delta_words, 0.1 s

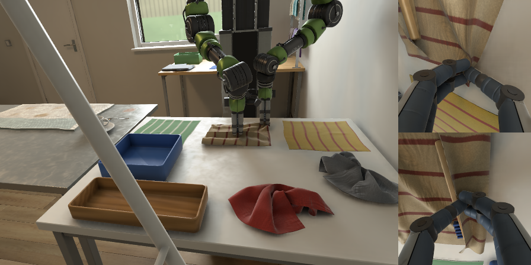R 116 404 864, 0 100 0, -12 1 -99, 0, tips 0 -5 145, 12 1 147, -12 6 147. L 245 420 973, -9 89 -46, 20 47 86, 0, tips 0 8 144, 12 -1 145, -12 -2 145. Base. Camera 451, -3 42 91, 100 7 0

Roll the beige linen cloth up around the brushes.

R left 1 up 1 tipnear 1 open 1t500526484i500480489m500479489 Lt500478487i500517490m500517491 B500500500
